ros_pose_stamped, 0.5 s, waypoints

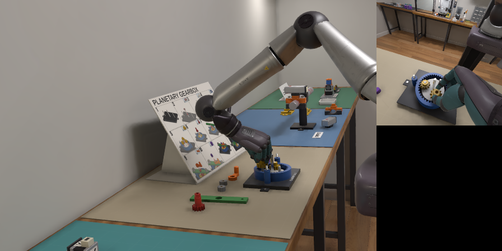R 483 -134 69, 4 -45 -89, -99 -12 2, 6, tips 16 32 124, 16 60 126, 7 45 63, -10 43 56, -22 41 51. Camera -91 1127 467, 54 -82 -20, -84 -53 -8
pose: {position: {x: 0.4831, y: -0.1341, z: 0.0687}, orientation: {x: 0.730, y: -0.642, z: 0.168, w: 0.160}}
gripper: {position: 0.0060}
thumb: {thumb_x: 0.0156, thumb_y: 0.0317, thumb_z: 0.1244}
index: {index_x: 0.0157, index_y: 0.0600, index_z: 0.1260}
middle: {middle_x: 0.0069, middle_y: 0.0454, middle_z: 0.0626}
ring: {ring_x: -0.0100, ring_y: 0.0434, ring_z: 0.0558}
little: {little_x: -0.0218, little_y: 0.0414, little_z: 0.0511}

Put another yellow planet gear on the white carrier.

pose: {position: {x: 0.4825, y: -0.1344, z: 0.0506}, orientation: {x: 0.730, y: -0.643, z: 0.168, w: 0.160}}
gripper: {position: 0.0000}
thumb: {thumb_x: 0.0168, thumb_y: 0.0415, thumb_z: 0.1216}
index: {index_x: 0.0174, index_y: 0.0502, index_z: 0.1231}
middle: {middle_x: 0.0069, middle_y: 0.0448, middle_z: 0.0628}
ring: {ring_x: -0.0103, ring_y: 0.0428, ring_z: 0.0557}
little: {little_x: -0.0214, little_y: 0.0414, little_z: 0.0513}
